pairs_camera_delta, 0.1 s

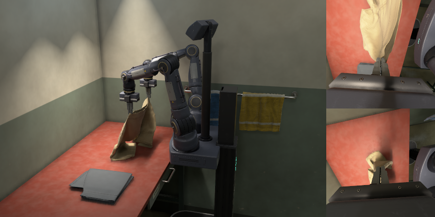R -101 -86 2242, 2 95 31, 93 10 -36, 2. L -198 21 1927, 1 95 32, 96 8 -27, 2. Base. Camera 1768, -2 -95 -32

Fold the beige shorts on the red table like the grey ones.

R: position x=+10 y=-25 z=-14 rotation rx=-0.1 ry=-1.7 rz=-0.6 grip=-1 | L: position x=+9 y=-25 z=-14 rotation rx=-0.2 ry=+0.0 rz=-0.1 grip=-1
